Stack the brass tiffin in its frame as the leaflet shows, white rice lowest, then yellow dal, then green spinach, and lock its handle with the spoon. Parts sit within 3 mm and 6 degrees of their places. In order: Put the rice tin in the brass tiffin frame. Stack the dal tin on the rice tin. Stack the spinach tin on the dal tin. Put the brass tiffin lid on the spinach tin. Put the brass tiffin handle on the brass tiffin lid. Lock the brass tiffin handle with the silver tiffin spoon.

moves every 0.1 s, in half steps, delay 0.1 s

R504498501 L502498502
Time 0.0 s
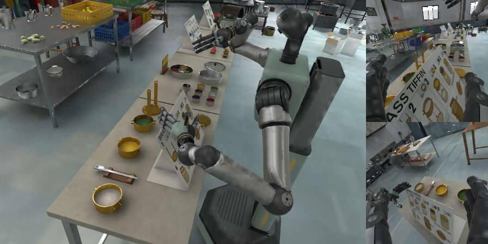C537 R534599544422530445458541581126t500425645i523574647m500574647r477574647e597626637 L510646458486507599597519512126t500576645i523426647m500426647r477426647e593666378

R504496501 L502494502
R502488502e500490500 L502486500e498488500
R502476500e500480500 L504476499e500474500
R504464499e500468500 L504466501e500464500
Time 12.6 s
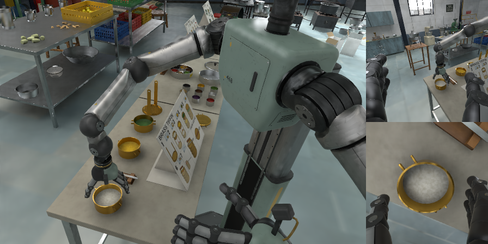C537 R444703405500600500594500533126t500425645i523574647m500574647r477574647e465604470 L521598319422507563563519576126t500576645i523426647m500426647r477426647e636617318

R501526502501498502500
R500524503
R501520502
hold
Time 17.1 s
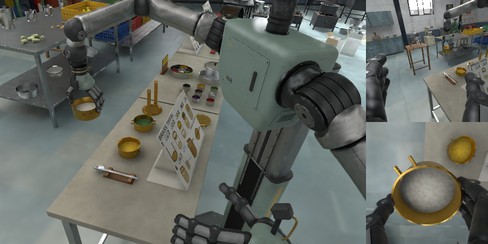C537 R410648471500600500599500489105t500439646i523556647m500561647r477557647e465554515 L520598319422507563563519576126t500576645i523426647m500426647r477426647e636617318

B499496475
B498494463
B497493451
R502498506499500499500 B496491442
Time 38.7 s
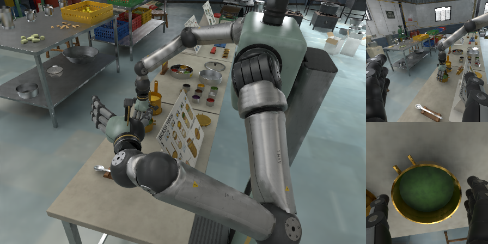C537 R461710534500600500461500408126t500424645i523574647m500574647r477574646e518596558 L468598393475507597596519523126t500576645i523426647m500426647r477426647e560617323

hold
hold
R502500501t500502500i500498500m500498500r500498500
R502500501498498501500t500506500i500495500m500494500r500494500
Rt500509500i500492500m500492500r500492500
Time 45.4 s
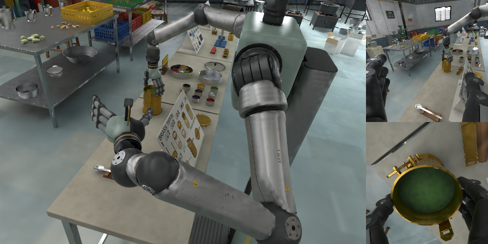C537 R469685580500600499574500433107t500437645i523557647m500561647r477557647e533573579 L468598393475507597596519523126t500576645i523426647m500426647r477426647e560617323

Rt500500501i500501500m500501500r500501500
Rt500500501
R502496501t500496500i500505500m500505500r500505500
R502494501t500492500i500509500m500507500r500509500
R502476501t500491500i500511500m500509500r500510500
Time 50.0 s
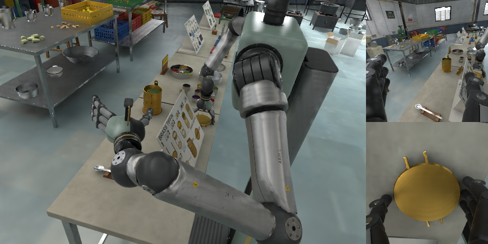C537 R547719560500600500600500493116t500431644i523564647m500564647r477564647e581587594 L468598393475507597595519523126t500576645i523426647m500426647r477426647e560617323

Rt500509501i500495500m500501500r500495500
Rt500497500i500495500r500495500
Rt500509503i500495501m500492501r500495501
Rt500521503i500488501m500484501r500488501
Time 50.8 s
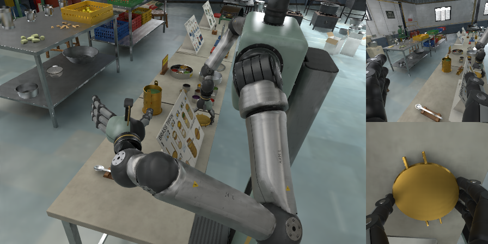C537 R547719560500600500600500493105t500437646i523555647m500559647r477555647e581587594 L468598393475507597596519523126t500576645i523426647m500426647r477426647e560617322

R471434506500504500500
R454420510500508500500
R437418516500510500500
R431422518500510500500
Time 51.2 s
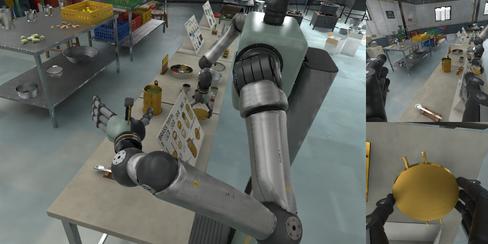C537 R540704562500600500599500489104t500437645i523555647m500559647r477555647e585580595 L468597393475507597595519523126t500576645i523426647m500426647r477426647e560617323

R424422518500512500500
R422422520500512500500e465480500
R424428520501512498500e454480500
R419434521501512498500e449484498
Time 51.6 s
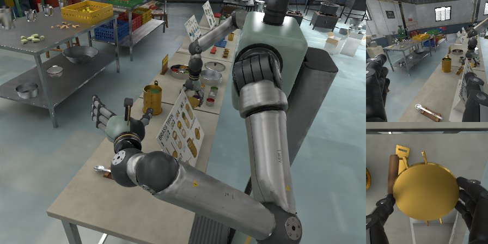C537 R525689566499600500598501481104t500437645i523555647m500559647r477555647e581577595 L468598393475507597595519523126t500576645i523426647m500426647r477426647e560617323

R413440521502512501500e441488494
R409448522502512501500e430486491
R402458524500512500500
R399466526500512500500
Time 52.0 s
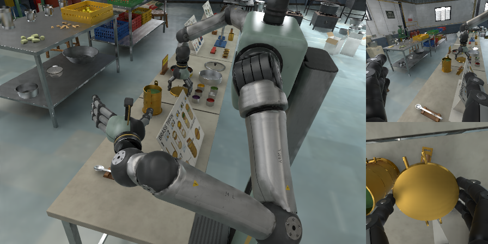C537 R507676571500600500596500473104t500437645i523555647m500559647r477555647e569573594 L468598393475507597595519523126t500576645i523426647m500426647r477426647e560617323

R400478524500512500500
R395484525502512501500
R406492524502510501500
R415496520502510501500
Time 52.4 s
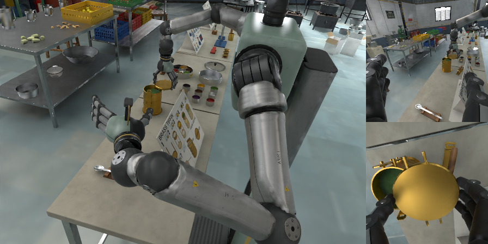C537 R484671576500600500593499464104t500437645i523555647m500559647r477555647e551573589 L468598393475507597595519523126t500576645i523426647m500426647r477426647e560618323

R437500516
R462498510502504501500
R484498506
hold
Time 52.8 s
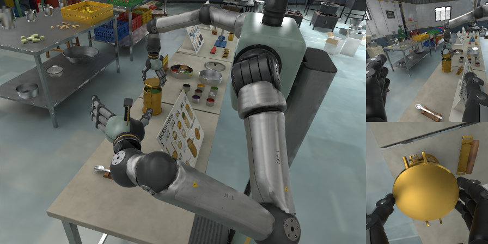C537 R469671580501600500591499459104t500437645i523555647m500559647r477555647e537573582 L468598393475507597596519523126t500576645i523426647m500426647r477426647e560618323

R504498501499500502500
hold
hold
R505506497499500504500
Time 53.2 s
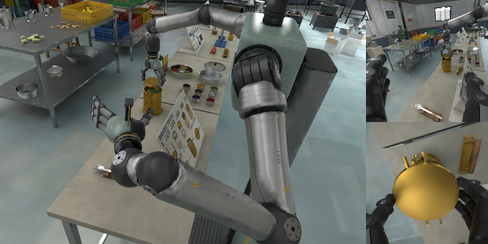C537 R469671580500600500591500459104t500437645i523555647m500559647r477555647e538574582 L468598393475507597596519523126t500576645i523426647m500426647r477426647e560618323

R508516494
R509522496499500504500
R504522499t500533500m500478501
R504522501
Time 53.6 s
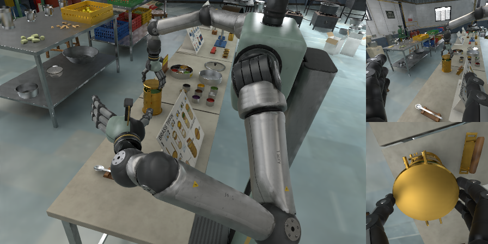C537 R469674579498600499591502459104t500437645i523555647m500559647r477555647e540575583 L468598393475507597595519523126t500576645i523426647m500426647r477426647e560618323

R502522501
R504522499
R502514499
R502510501
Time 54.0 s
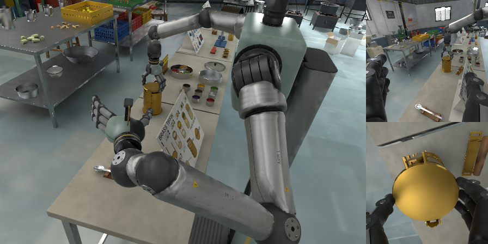C537 R469679579498600499591502459104t500437645i523555647m500559647r477554646e539578583 L468598393475507597596519523126t500576645i523426647m500426647r477426647e560618323

R502508501
R502504499
Rt500532500i500484500m500479500
hold
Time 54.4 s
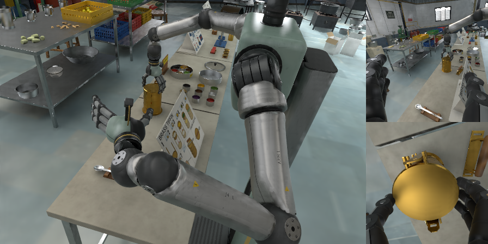C537 R470681580498600499591502459104t500437645i523555647m500559647r477554646e539579582 L468598393475507597596519523126t500576645i523426647m500426647r477426647e560618323

hold
R502500501500500500500t500516502i500492501m500490501r500492501
Rt500500501i500500501m500500501r500501500
R502498501t500500501i500501500m500501500
Rt500500501i500501500r500501500
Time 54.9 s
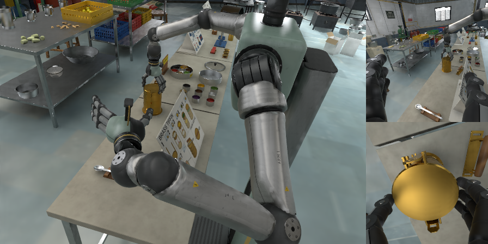C537 R470681580498600499591501459108t500434645i523556647m500560646r477555646e538579582 L468598393475507597595519523126t500576645i523426647m500426647r477426647e560618323

Ri500501500m500501500r500501500
Rt500500499i500501500r500501500
Rt500496499i500505500m500505500r500505500
Rt500494499i500509500m500507500r500511500
Rt500493500i500511500m500508501r500513500
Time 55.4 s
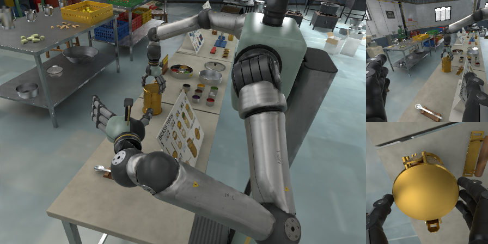C537 R469681580498600499591501459114t500432644i523560647m500564646r477559647e538579582 L468598393475507597595519523126t500576645i523426647m500426647r477426647e560618323

Rt500496501i500509500m500507501r500511500
Rt500497501i500506500m500504500
Ri500503500
hold
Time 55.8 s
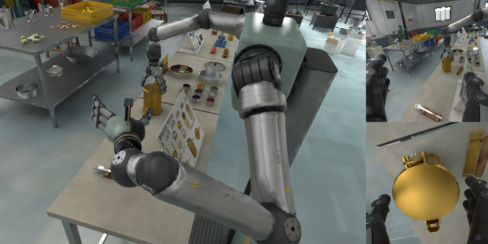C537 R469681580498600499591502459126t500426645i523571647m500572647r477572646e538579582 L468598393475507597596519523126t500576645i523426647m500426647r477426647e560618323

hold
Rt500501500
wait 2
R507476498501500502500t500502500i500497500m500496500r500496500
R518456497503500505500t500506500i500493500m500493500r500493500
R546452492509502513500t500509500i500491500m500490500r500491500e566468537
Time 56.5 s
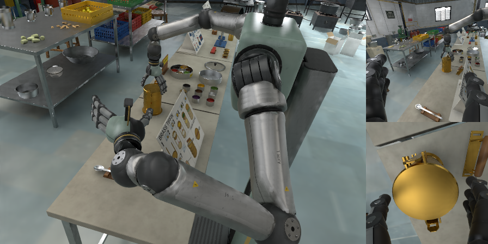C537 R470679579498600500591502459126t500427645i523571647m500571647r477571647e539578583 L468598393475507597596519523126t500576645i523426647m500426647r477426647e560618323

R574460488515504519500t500510500i500490500m500490500r500490500e595476545
R594472483520504526500t500509500i500490500m500490500r500490500e618488546 Le496500499
R605484480521504529500t500507500i500489500m500490500r500489500
R606508478519504528500t500506499i500489500m500489500r500489500
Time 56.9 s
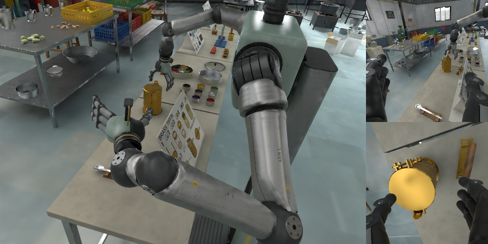C537 R483671577485598511589519458103t500438646i523559647m500558647r477559647e559573592 L468598393475507597596519523126t500576645i523426647m500426647r477426647e561617323

R596534477514504525500t500506499i500489500m500489500r500489500
R581564479507504519500t500507499i500489500m500488500r500489500
R560582486501502513500t500508500i500489500m500488500r500488500
R548590491495502509500t500509500i500495500m500495500r500495500
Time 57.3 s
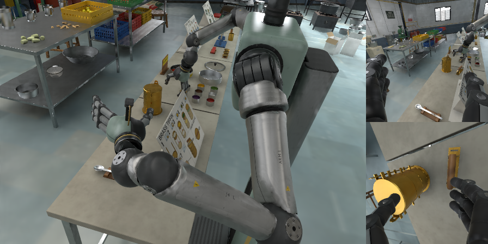C537 R503678573468592522582539458082t500445645i523545647m500545647r477545647e581576595 L468597393475507597595519523126t500576645i523426647m500426647r477426647e560617322

R539584494496502507500t500510500i500495500m500495500r500495500
R530566496496502505500t500510500i500496500r500496500
R519542497t500510500m500497500
R511522497t500504500i500496500m500496500r500496500
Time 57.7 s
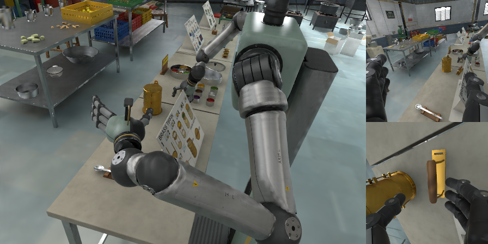C537 R511695572464591521579542456065t500455645i523538647m500538647r477538647e585580595 L468598393475507597595519523126t500576645i523426647m500426647r477426647e560617322

Rt500500499i500499500m500499500r500499500
R502500499t500502500
Rt500507499i500497499m500497499r500497499
Rt500516498i500492499m500492499r500492499
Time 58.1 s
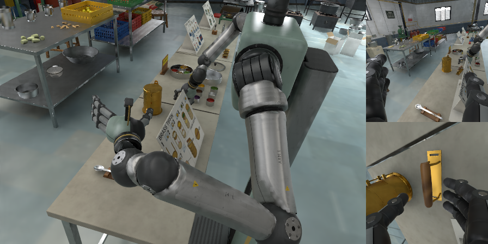C537 R513698572463591521579542456058t500460645i523536647m500536647r477535647e585581595 L468598393475507597596519523126t500576645i523426647m500426647r477426647e560617323

Rt500501500i500501500m500501500r500501500
R499504502t500500501i500501500m500501500r500501500
R495516505500498500500t500501501i500498500m500498500r500499500
R490526506t500504500i500495500r500495500e475508499
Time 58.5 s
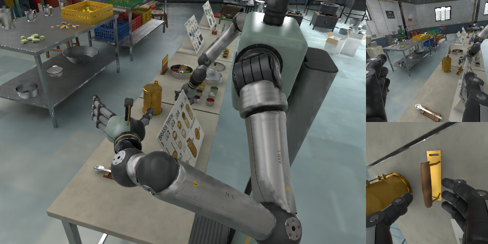C537 R512699572463591521579542456050t500465645i523534646m500533646r477533646e584582595 L468598393475507597595519523126t500576645i523426647m500426647r477426647e560617323

R490530506t500505500m500496500e471510498
R488526505t500505500i500495500m500496500r500496500
R490524506t500505500i500496500m500496500r500496500
R495518505t500502500i500499500m500499500r500499500
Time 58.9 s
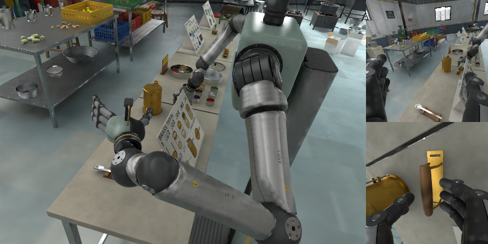C537 R510705573463591520579542456041t500470645i523528646m500529646r477528646e580584594 L468598393475507597596519523126t500576645i523426647m500426647r477426647e560617323

R498510501t500510497i500495499m500495499r500495499
Rt500501500i500499500m500499500r500498500
R502498499t500505499i500498500m500498500r500498500
Rt500497501i500501501m500500501r500501501
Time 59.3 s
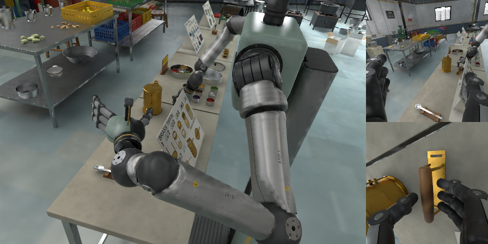C537 R509708574463591520579542456032t500476644i523525646m500525646r477525646e578586594 L468598393475507597595519523126t500576645i523426647m500426647r477426647e560617323

Rt500500501i500498501m500499501r500499501
R504496499500498500500t500504501i500495500m500495500r500495500
R504494499t500508501i500491500m500492500r500491500
Rt500511500i500489500m500490500r500489500
Rt500505500i500495500m500489500r500490500
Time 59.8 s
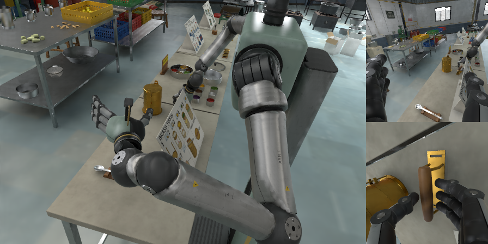C537 R509707574463591520580542457025t500479645i523520647m500521646r477521647e579585594 L468598393475507597596519523126t500576645i523426647m500426647r477426647e560617323

Rt500500499i500499500m500495500r500498500
Rt500510496i500495498m500497498r500496498
Rt500522491i500489496m500493496r500492496
Rt500530485i500485494m500487494r500486494
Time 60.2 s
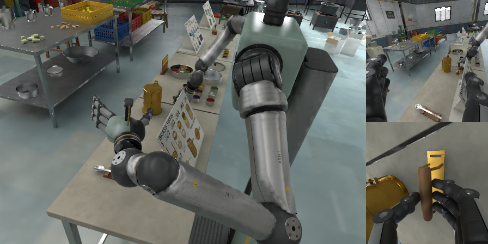C537 R509707574463591520580542457018t500481645i523516647m500516647r477515647e579585594 L468598393475507597595519523126t500576645i523426647m500426647r477426647e560617323

Ri500484494m500486494
R502490499r500485494
R502470499
R500444500
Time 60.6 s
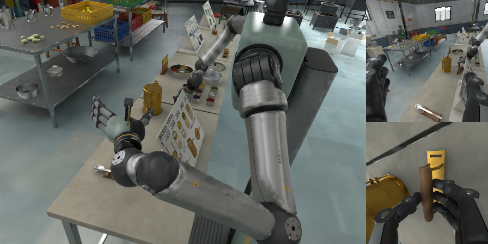C537 R509706574463591520580542457016t500483645i523516647m500516646r477516647e579585594 L468598393475507597595519523126t500576645i523426647m500426647r477426647e560617323

R500418500
R496404501499498502500
R487396503499496502500
R476398504500494500500
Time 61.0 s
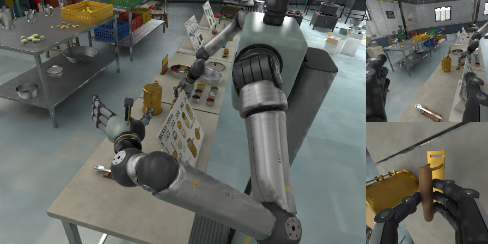C537 R508688574462590519580543458016t500483645i523516647m500516646r477516647e587578595 L468598393475507597595519523126t500576645i523426647m500426647r477426647e560617323

R460404508501492498500
R447410510501488498500
R437416509500486500500
R428426511500486500500
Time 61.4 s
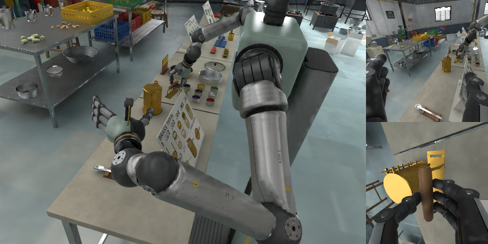C537 R499667575461591516583542464016t500483645i523516647m500516646r477516647e590573595 L468598393475507597595519523126t500576645i523426647m500426647r477426647e560617322

R417444514500486500500e441488502
R411466514500484500500e430486499
R413488515502486501500
R426504512502490501500
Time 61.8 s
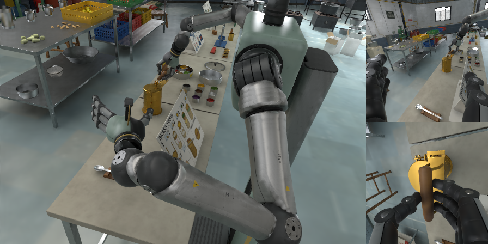C537 R481657578460591512587542473016t500483645i523516647m500516646r477516647e579571596 L468598393475507597595519523126t500576645i523426647m500426647r477426647e560617323

R448510506500492500500
R472506505
R491502502
R500498500501500502500
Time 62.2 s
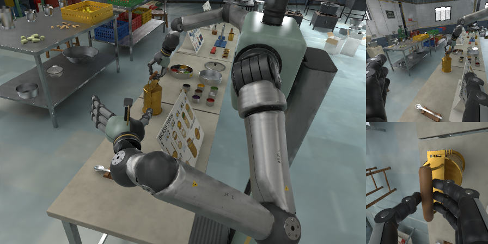C537 R470659580460591510588542477016t500483645i523516647m500516646r477516647e568571594 L468598393475507597596519523126t500576645i523426647m500426647r477426647e560617323

hold
hold
R502500501
R501502502499500498500
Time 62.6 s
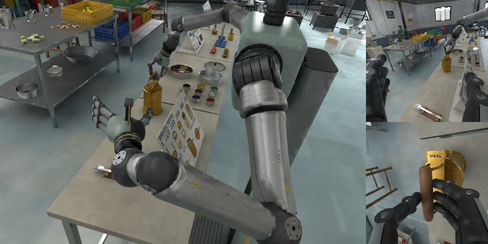C537 R470659580459591511588543478016t500483645i523516647m500516646r477516647e568571594 L468598393475507597595519523126t500576645i523426647m500426647r477426647e560617323

R499504502499500496500
R499502502
R499504502499500498500
R501504502
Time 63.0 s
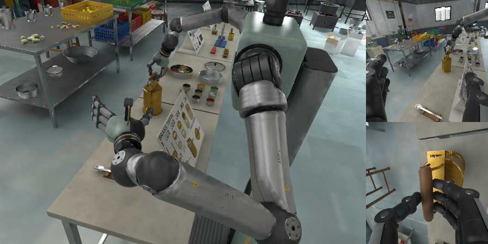C537 R470661580461591510589540477016t500483645i523516647m500516646r477516647e566572594 L468598393475507597595519523126t500576645i523426647m500426647r477426647e560617323

R502504501
R502506499
R502506499
R502508499
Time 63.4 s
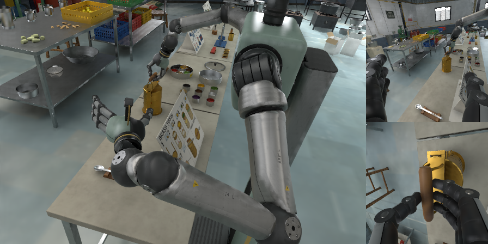C537 R470662580461592509589540477016t500483645i523516647m500516646r477516647e566572594 L468598393475507597595519523126t500576645i523426647m500426647r477426647e560617323

R502510499
R502510499
R502508501
R502508501
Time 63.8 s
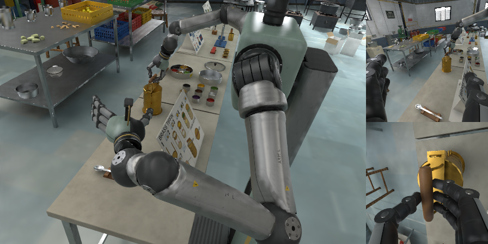C537 R470665580462592509589540477016t500483645i523516647m500516646r477516647e565573594 L468598393475507597596519523126t500576645i523426647m500426647r477426647e560617323

R504506499
R504502499
hold
hold
hold
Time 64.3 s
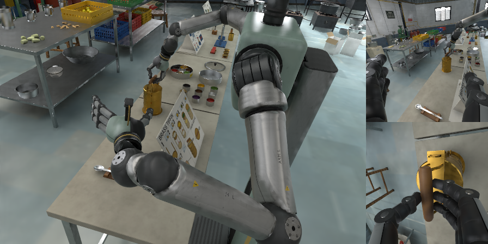C537 R470666580461592510589540477017t500482645i523517647m500517646r477516647e565573594 L468598393475507597595519523126t500576645i523426647m500426647r477426647e560617323

Rt500523489i500486494m500487495r500487494
Rt500510496i500494498m500495498r500494498
Rt500499500i500501500m500501500r500500501
Rr500501500
Ri500501500m500501500
Rt500500499i500501500r500501500
Rt500498500i500502500m500502500r500502500
R502494499t500494500i500506500m500505500r500507500
R509478496t500489500i500509500m500509500r500509500
R515458492502498501500t500488500i500510500m500511500r500511500
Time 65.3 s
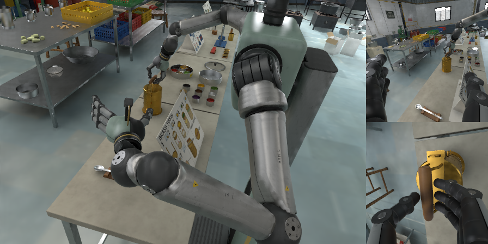C537 R471664580462592509589540477029t500476645i523523647m500523647r477523647e566573594 L468598393475507597596519523126t500576645i523426647m500426647r477426647e560617323

R511436474506492500500t500488500i500511500m500512500r500511500
R504424457513484499500t500489500i500511500m500512500r500511500
R488426440518476497500t500489500i500512499m500512500r500511499
R476440431520472495500t500488500i500512499m500512500r500512499e436472484
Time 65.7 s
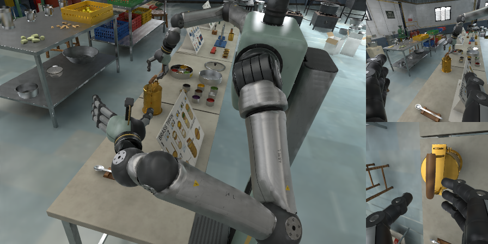C537 R472652574461591512591541487053t500464645i523534647m500535647r477534647e567570594 L468597393475507597595519523126t500576645i523426647m500426647r477426647e560617323

R469464427519470497500t500487500i500512500m500512500r500512500e427474479
R470490429517470499500t500487500i500511500m500511500r500512500
R471518427515466498500t500487500i500511500m500511500r500512500
R474542430511466497500t500488500i500511500m500511500r500511500
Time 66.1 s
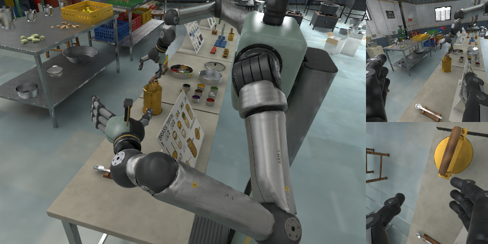C537 R465646558460590516591539514081t500450645i523548647m500549647r477549647e554565590 L468598393475507597596519523126t500576645i523426647m500426647r477426647e560617323

R474558430509466498500t500487500i500512500m500512500r500511500
R474566430508466500500t500488500i500512500m500512500r500511500
R473570432508466500500t500487500i500511500m500511500r500511500
R473572432506466500500t500488500i500511500m500509500r500510500e448528465
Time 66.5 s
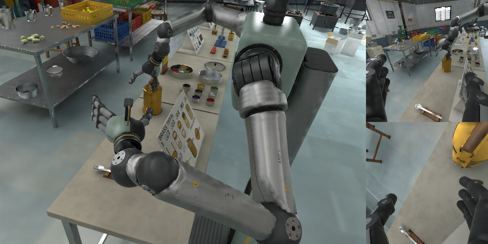C537 R457661541457590511584534543114t500434645i523565647m500566647r477565647e538572583 L468598393475507597596519523126t500576645i523426647m500426647r477426647e560617323

R472572430506466500500t500493501i500508500m500508500r500508500e447532460
R473568432508466500500t500495500i500505500r500506500
R475566435509466498500t500497500
R477562440506468500500t500498499
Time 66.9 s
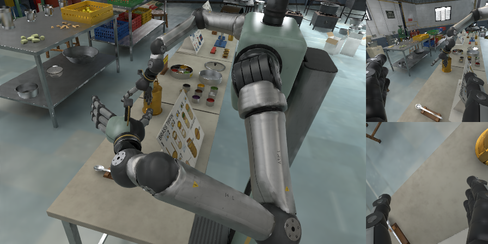C537 R451675528456590507572531562126t500426646i523574647m500574647r477574647e529578576 L468598393475507597596519523126t500576645i523426647m500426647r477426647e560617323

R482548453504476501500
R490530470504484501500
R498514485
R501504496500498500500t500499500
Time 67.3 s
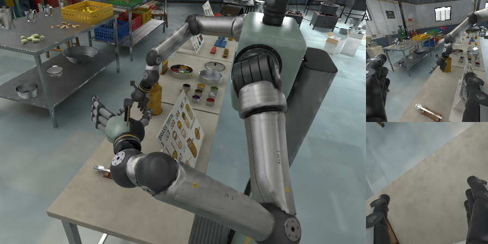C537 R447685518456590503561527574126t500425645i523574647m500574647r477574647e522584568 L468598393475507597596519523126t500576645i523426647m500426647r477426647e560617323

hold
hold
R502498501
hold
B500500503
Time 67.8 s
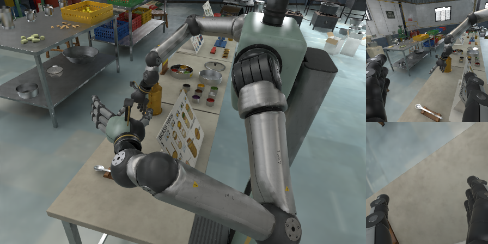C537 R447685518456590503561527574126t500424645i523574647m500574647r477574647e522584568 L468598393475507597596519523126t500576645i523426647m500426647r477426647e560617323

B500500514
B500499529
B501499543
B501499556
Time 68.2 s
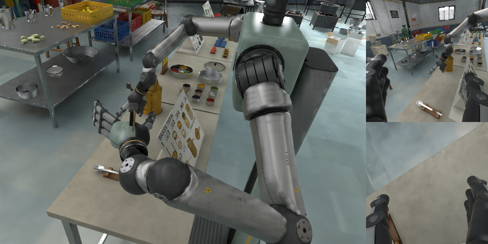C537 R443685510456590500557528578126t500424645i523574647m500574647r477574647e517584565 L471598386470507595594519529126t500576645i523426647m500426647r477426647e565617322

B501498564
B501498570
B501498571
B501498568
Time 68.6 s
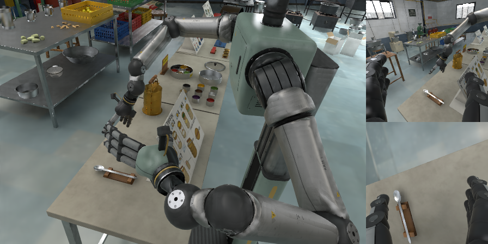C537 R433685481457590492541527587126t500424645i523574647m500574647r477574647e496584551 L485598365452507587587519547126t500576645i523426647m500426647r477426647e589617321

B501498565
B501499557
B500499544
B500499530
